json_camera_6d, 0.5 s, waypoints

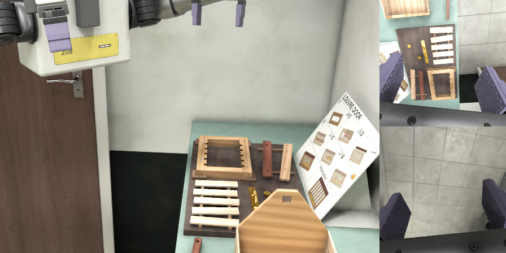R -248 -163 887, 11 94 33, 28 29 -91, 94. L 67 -253 1113, -4 98 20, -95 -10 30, 94. Base. Camera 840, 2 -92 -40
{"right": {"position": [-0.248, -0.163, 0.887], "rotation": [0.954, -0.193, 0.229, 0.279, 0.294, -0.914], "gripper": 0.094}, "left": {"position": [0.067, -0.253, 1.113], "rotation": [-0.315, 0.173, -0.933, -0.948, -0.100, 0.301], "gripper": 0.094}, "base": [0.000, 0.000, 0.000]}

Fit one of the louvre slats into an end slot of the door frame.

{"right": {"position": [-0.248, -0.163, 0.887], "rotation": [0.954, -0.193, 0.229, 0.279, 0.294, -0.914], "gripper": 0.094}, "left": {"position": [0.007, -0.187, 1.115], "rotation": [-0.246, -0.168, -0.955, -0.823, -0.485, 0.297], "gripper": 0.094}, "base": [0.000, 0.000, 0.000]}
